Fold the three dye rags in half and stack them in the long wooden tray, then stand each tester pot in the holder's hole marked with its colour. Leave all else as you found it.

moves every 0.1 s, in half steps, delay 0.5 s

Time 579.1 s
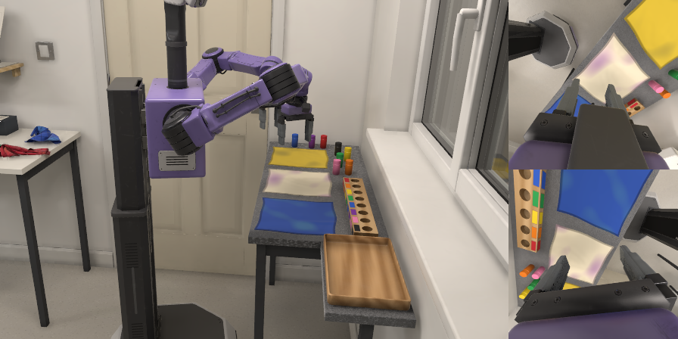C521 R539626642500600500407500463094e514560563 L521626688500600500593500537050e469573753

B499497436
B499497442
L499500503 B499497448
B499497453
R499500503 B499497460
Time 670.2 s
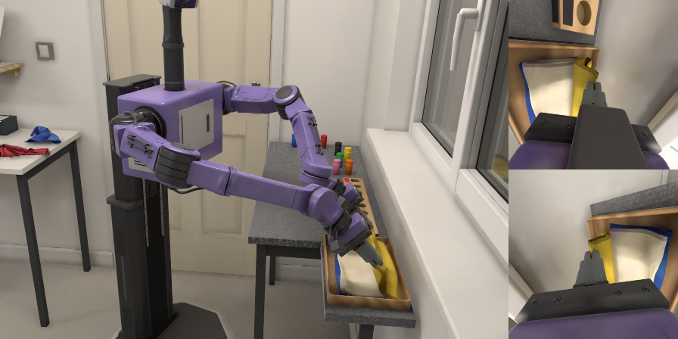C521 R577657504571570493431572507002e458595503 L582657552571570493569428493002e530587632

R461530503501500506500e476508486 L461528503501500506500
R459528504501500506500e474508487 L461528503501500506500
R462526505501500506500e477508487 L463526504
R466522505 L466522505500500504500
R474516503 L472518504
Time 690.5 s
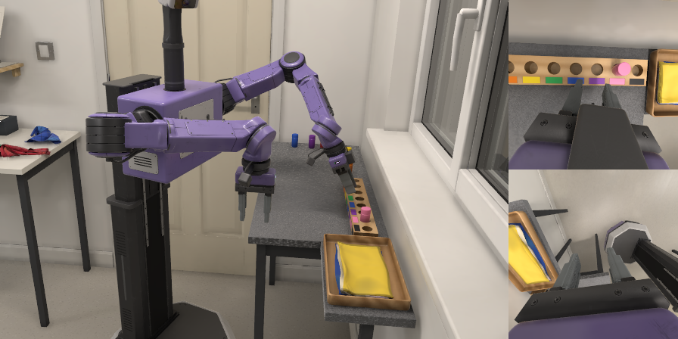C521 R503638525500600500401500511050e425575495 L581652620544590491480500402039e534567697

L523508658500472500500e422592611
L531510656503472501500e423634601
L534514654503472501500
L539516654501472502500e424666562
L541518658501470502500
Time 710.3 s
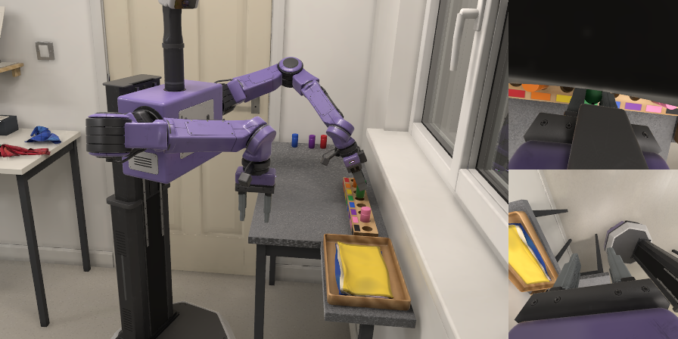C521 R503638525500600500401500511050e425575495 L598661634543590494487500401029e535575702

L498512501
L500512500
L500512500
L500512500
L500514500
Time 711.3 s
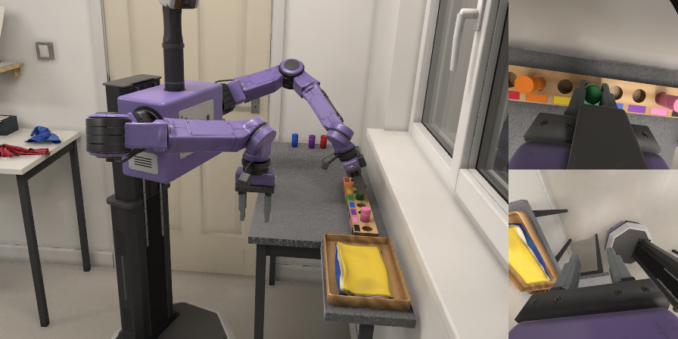C521 R503638525500600500401500511050e425575495 L598665634543590494487500401029e536576701

L500512500
hold
L500500500
hold
hold
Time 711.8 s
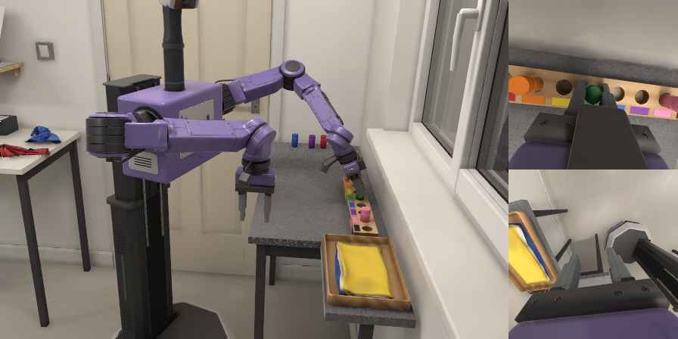C521 R503638525500600500401500511050e425575495 L598667634544590494487500401029e537577701

hold
hold
hold
L500500500500500500510
hold
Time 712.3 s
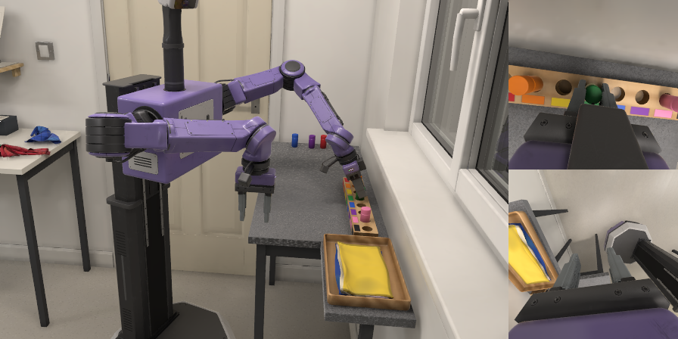C521 R503638525500600500401500511050e425575495 L598667634544590494487500401029e537577701

hold
L498500501
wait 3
L496490500
L488476502
L476452506
L463432520500498500500
L455432554500492500500
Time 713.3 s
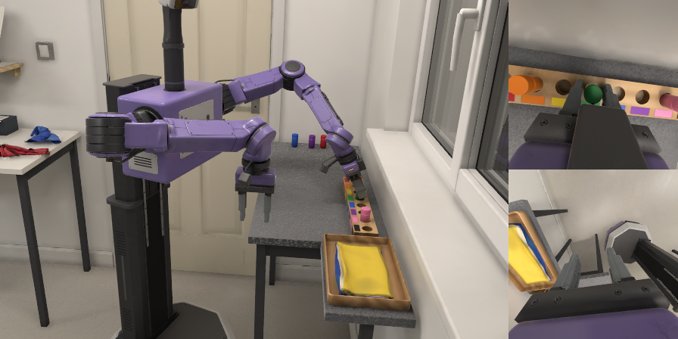C521 R503638525500600500401500511050e425575495 L598667634544590494487500401039e537577701

L451442593501484502500
L453460626501476502500
L459470646501472502500
L464478654500470500500e405572630
L468484654500470500500e396630627
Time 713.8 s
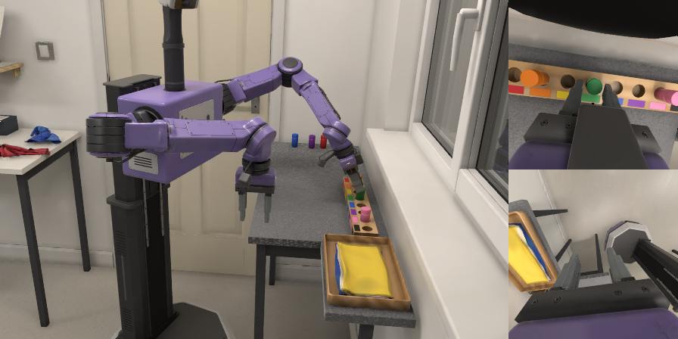C521 R503638525500600500401500511050e425575495 L592658638544590495488500401039e533574706

L473488651500470500500e394682610
L480492650501468502500e391702580
L488496657501466502500e396680548
L497500666501464502500e403638528
L505502668503464501500e417598516
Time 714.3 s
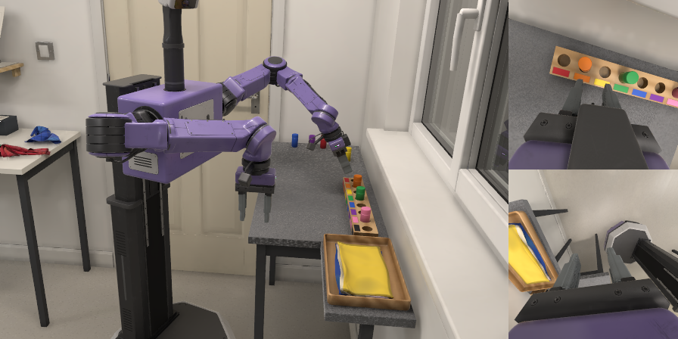C521 R503638525500600500401500511050e425575495 L586652662544590501504500400039e517581729

L515504669503464501500
L525506666503464501500
L533508664503464501500
L540512661503466501500
L547514657503466501500
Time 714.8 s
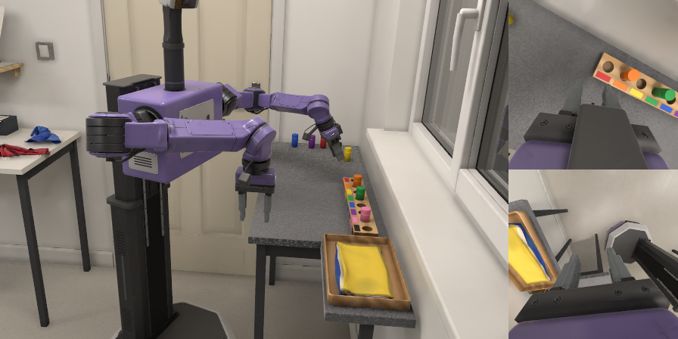C521 R503638525500600500401500511050e425575495 L584651690543590509523499403039e499613740

L555516655503468501500
L559516650503468501500
L562518639502470499500
L560516622502474499500
L548514597502480499500
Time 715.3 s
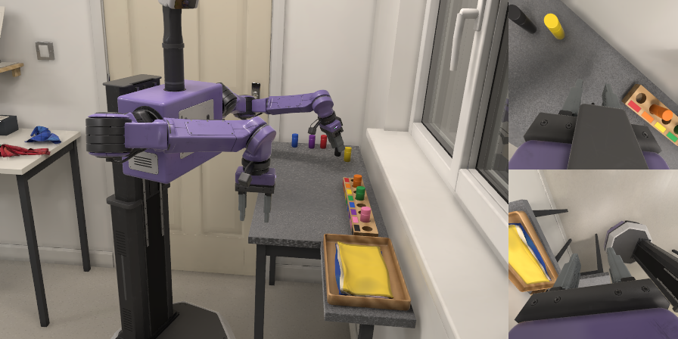C521 R503638525500600500401500511050e425575495 L590653719539590518543499410039e492618741

L536508569502486499500
L521504543
hold
hold
hold
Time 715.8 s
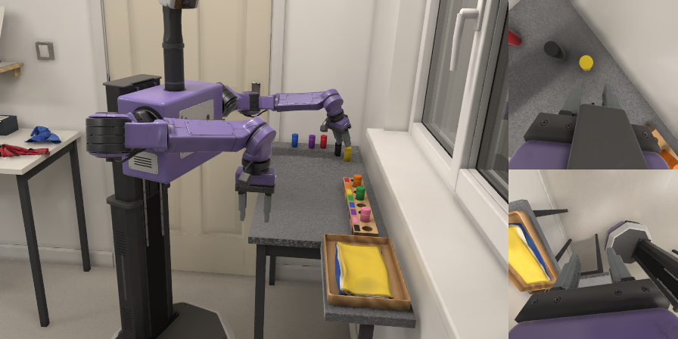C521 R503638525500600500401500511050e425575495 L601656743535590525558500419039e499612740

hold
hold
L501502502500498500507
L502506504
L505514504
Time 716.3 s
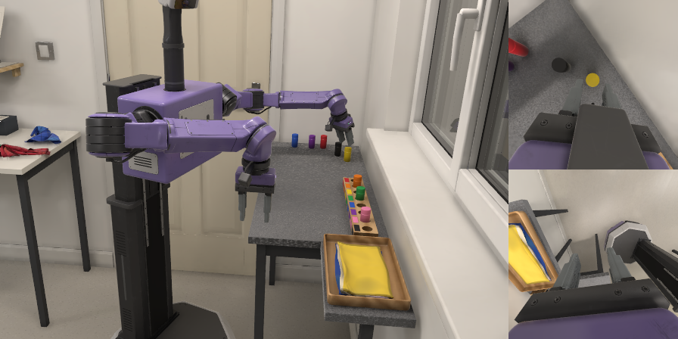C521 R503638525500600500401500511050e425575495 L604657748534590527561500421039e501610740

L507522508e504488500
L508530511e504482500
L511536512e512478498
L511540512e516482496
L513542511e519480494
L513540511e515478494
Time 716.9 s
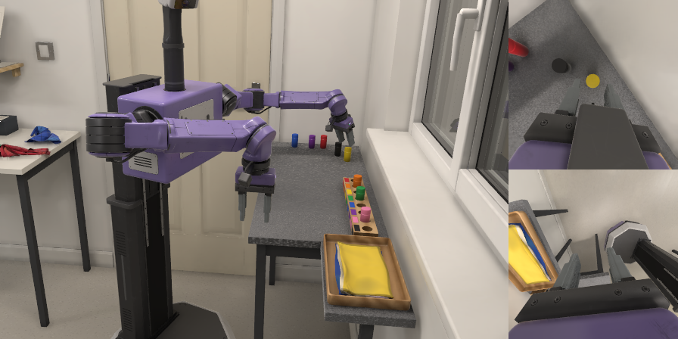C521 R503638525500600500401500511050e425575495 L604658749534590527562500421046e502609740

L512534509
L509526509
L507518505
L505510504499498498500
hold
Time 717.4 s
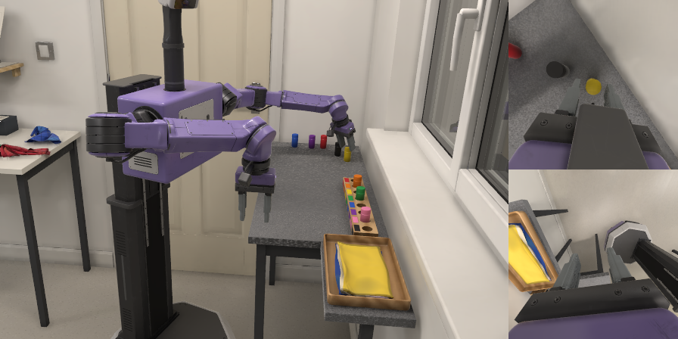C521 R503638525500600500401500511050e425575495 L606665751534590527562500421046e505605739

hold
hold
hold
L500500500500500500496
hold
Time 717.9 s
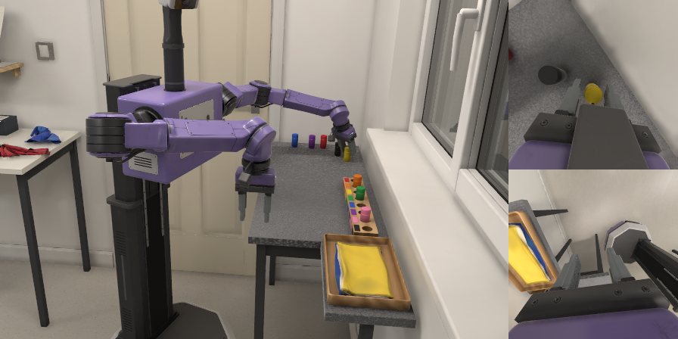C521 R503638525500600500401500511050e425575495 L608669752534590527562500422046e507602738

L500500500500500500496
hold
L500500500500500500496
hold
L498500501500500500496
hold
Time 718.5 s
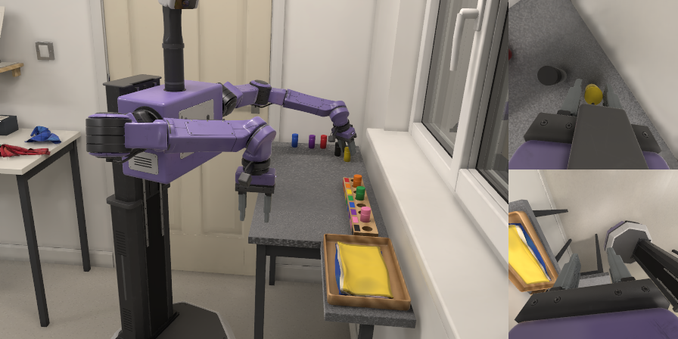C521 R503638525500600500401500511050e425575495 L608669752534590527562500422038e507602738

L497500499500500500496
hold
L500498500500500500496
hold
hold
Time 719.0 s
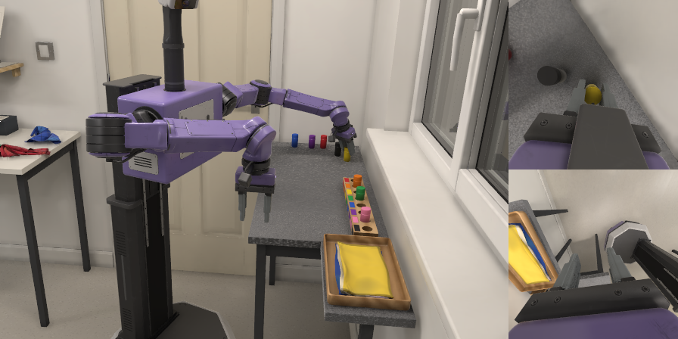C521 R503638525500600500401500511050e425575495 L608669752534590527562500422030e507602738

hold
L500500500
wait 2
L497490495500502500500
L492478489502504499500
L483456477503510501500
L473436463503514501500
L460432435501520502500
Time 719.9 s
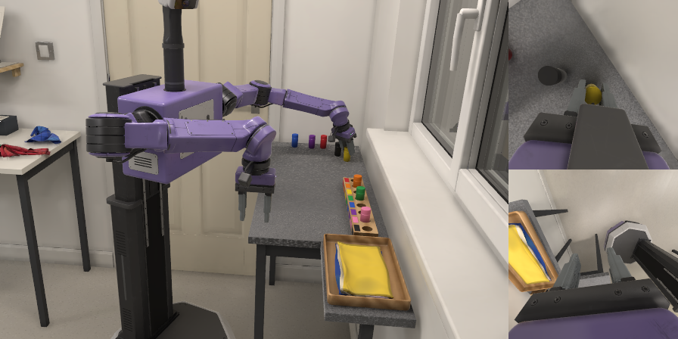C521 R503638525500600500401500511050e425575495 L608669752534590527562500422029e507602738

L447438408501526502500
L439456385500530500500
L438470370500530500500
L440482362500532500500
L445488357500534500500e474520503
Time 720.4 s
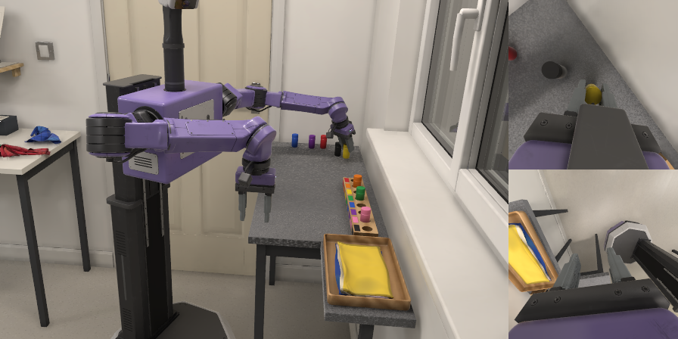C521 R503638525500600500401500511050e425575495 L605662747536590526557500418029e501608740

L447492353498536501500
L451494351498538501500
L451496349498538501500
L453500348499540503500
L457500346499540503500
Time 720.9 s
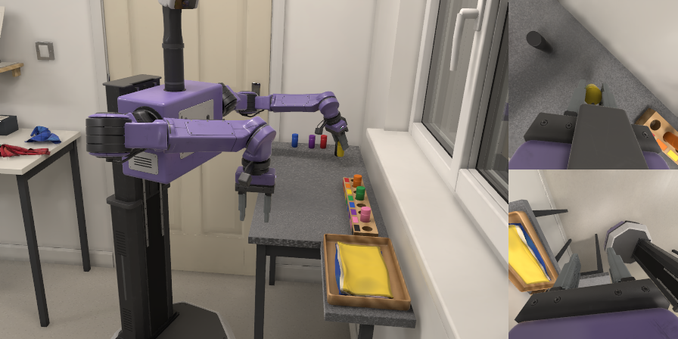C521 R503638525500600500401500511050e425575495 L594656725540590519541501409029e493614742

L461502346499540503500
L469504344498540501500
L478504343498538501500
L493504345498534501500
L511504348498530501500
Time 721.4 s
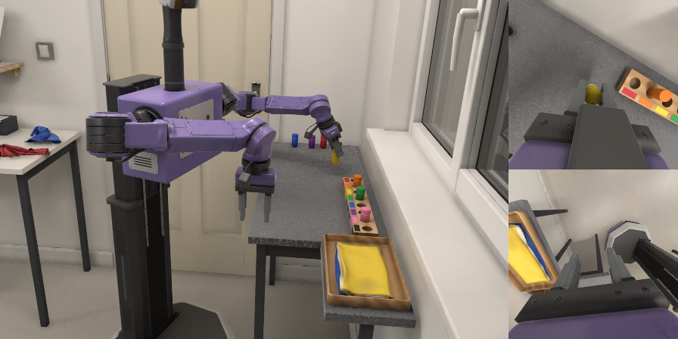C521 R503638525500600500401500511050e425575495 L586654698543590509518501402029e494613742

L538506361
L564510376498514501500
L581516394
L585524415
L568530438
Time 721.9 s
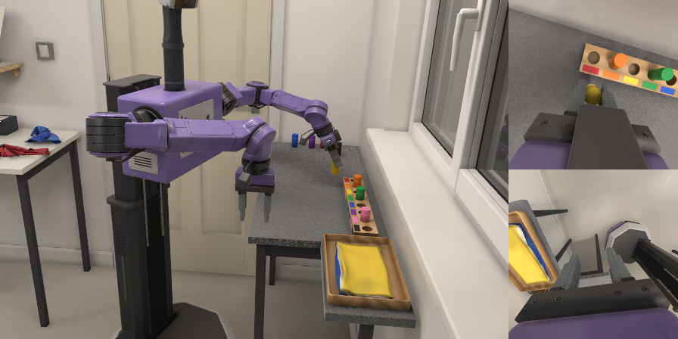C521 R503638525500600500401500511050e425575495 L583655667544590498493501400029e509598737

L544532460
L522524479
hold
hold
L502502499
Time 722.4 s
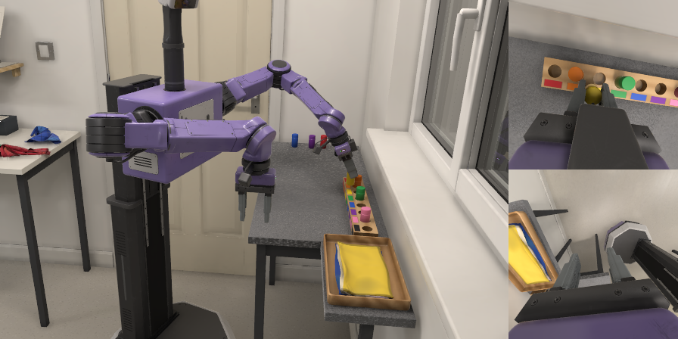C521 R503638525500600500401500511050e425575495 L597659650543590496489501401029e528579718

hold
hold
hold
L503502501
L505504502
